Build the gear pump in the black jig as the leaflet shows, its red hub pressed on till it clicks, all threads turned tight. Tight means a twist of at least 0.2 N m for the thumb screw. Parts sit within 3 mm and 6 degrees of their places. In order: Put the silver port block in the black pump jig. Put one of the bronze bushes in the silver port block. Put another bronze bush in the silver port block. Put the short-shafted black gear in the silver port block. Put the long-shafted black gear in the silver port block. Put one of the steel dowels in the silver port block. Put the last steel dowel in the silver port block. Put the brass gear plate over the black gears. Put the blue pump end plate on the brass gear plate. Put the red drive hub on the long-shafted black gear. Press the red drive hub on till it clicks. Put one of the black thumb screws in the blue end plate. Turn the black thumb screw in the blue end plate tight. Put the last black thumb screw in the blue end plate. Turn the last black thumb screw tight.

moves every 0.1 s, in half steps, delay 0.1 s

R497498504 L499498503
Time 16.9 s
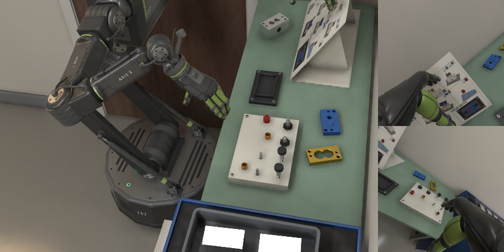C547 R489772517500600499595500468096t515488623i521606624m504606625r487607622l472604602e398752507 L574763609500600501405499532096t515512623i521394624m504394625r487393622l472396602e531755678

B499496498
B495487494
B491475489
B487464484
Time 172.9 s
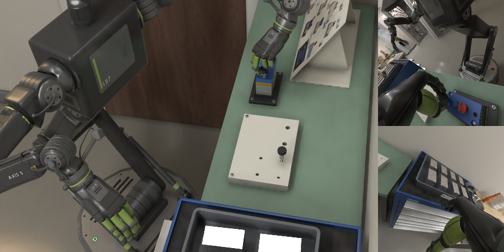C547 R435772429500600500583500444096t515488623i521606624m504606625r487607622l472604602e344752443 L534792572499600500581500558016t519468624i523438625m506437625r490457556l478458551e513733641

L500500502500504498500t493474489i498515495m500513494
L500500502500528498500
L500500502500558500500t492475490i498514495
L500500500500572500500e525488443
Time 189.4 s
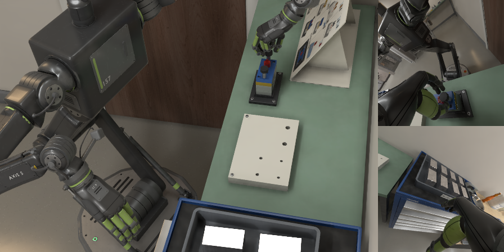C547 R435772429500600500583500444096t515488623i521606624m504606625r487607622l472604602e344753443 L539790590500600501595500530029t516475624i523431625m506431625r490459559l478460554e511732644

L498498502498388500500r500500504l500500503
L498496502500388500500r500500504l500500502
L496496502500388500500
L496498500498390498500r500500502
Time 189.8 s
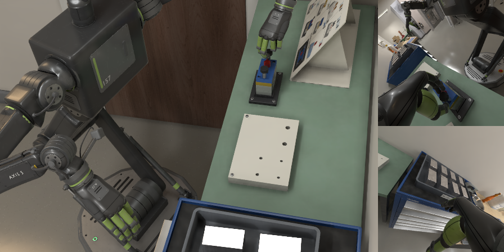C547 R435772429500600500583500444096t515488623i521606624m504606625r487607622l472604602e344752443 L539790591499600502541499591029t516476624i524431625m506431625r490460565l478460558e498740661

L496498500498394498500l501500501
L498498500498398498500i500499500r500500501
L498498500498404498500
L498498498498410500500l500501501e465528518
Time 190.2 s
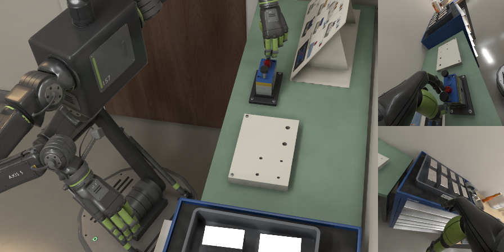C547 R435772430500600500583500444096t515488623i521606624m504606625r487607622l472604602e344752443 L539790590500600501467499594030t516476624i524431625m506431625r490460566l479460559e485748671

L498498498500410500500
L498498498500410500500
L498500498500410500500
L500498498500408500500
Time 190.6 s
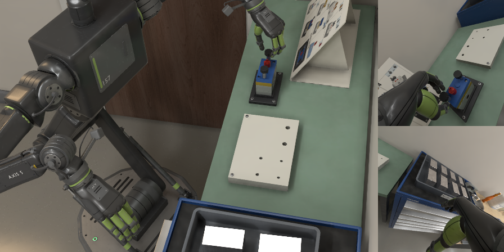C547 R435772429500600499583500444096t515488623i521606624m504606625r487607622l472604602e344752443 L538790590499600501416499553030t516476624i524431625m506431625r490460566l478461560e484749671

L502498498500406500500
L502498498500400500500
L502500500500396500500
L502500500500392500500e584446414
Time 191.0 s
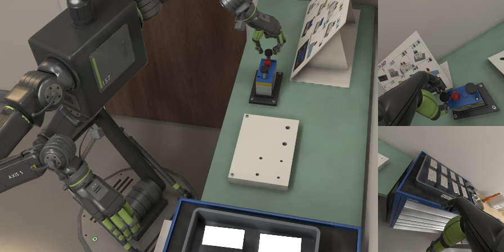C547 R435772429500600499583500444096t515488623i521606624m504606625r487607622l472604602e344752443 L538790590500600500401500483030t516476624i524431625m506431625r490460566l478461560e498740661

L500502500500388502500t499499500i500501500m500501500e578440406
L500500500502390502500t499496500i500509500m500504500
L500500500502394502500
L500502500502416502500t500496500i500504500m500504500e535482436
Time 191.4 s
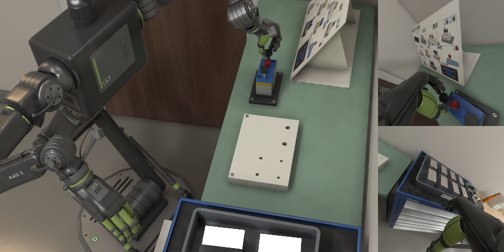C547 R435772429500600500583500444096t515488623i521606624m504606625r487607622l472604602e344752443 L539790590501600500451500413021t515472624i524437625m506434625r490460566l478461560e512731643

L498502500502442502500t500497500i500498500m500504500e520478455
L496500502500468502500t501500500i500501500m500501500
Lt502484495i498510497m500507497r500500498l500500499
L498500502t503471488i497517494m499514493r500500497l501500497
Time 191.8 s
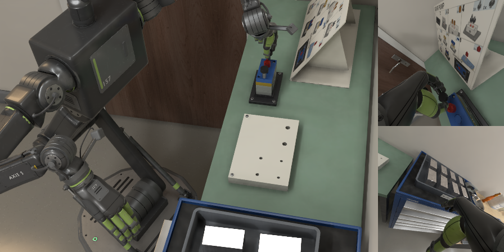C547 R435772429500600500583500444096t515488623i521606624m504606625r487607622l472604602e344752443 L539791590500600500470500405019t515471624i524437625m506435625r490460566l478461559e514729637

Lt504464484i497520492m499517492r500500497
Lt505463483i497520492m499518492r500500497l501499497
L498498502500518500500r500500497
L498498502500544502500t504463482i496520492m499519492r500500497l501499498e487498525
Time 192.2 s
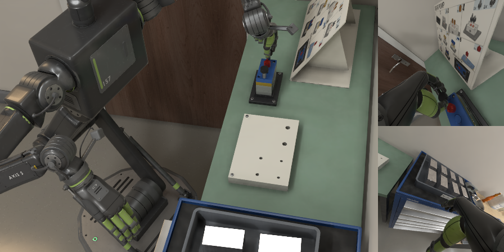C547 R435772429500600500583500444096t515488623i521606624m504606625r487607622l472604602e344752443 L539791590500600501465500406016t516469624i524439625m506436625r490460562l479460556e514729638

L496498504500572500500t504465483m499518492r500500497l500500498
L496500504500594500500t503469486i497517493m500516493l500500498
L496500504500606500500m500515493r500499497l500500498
L496500504500610500500t502471488i497516494m500514494l500499498
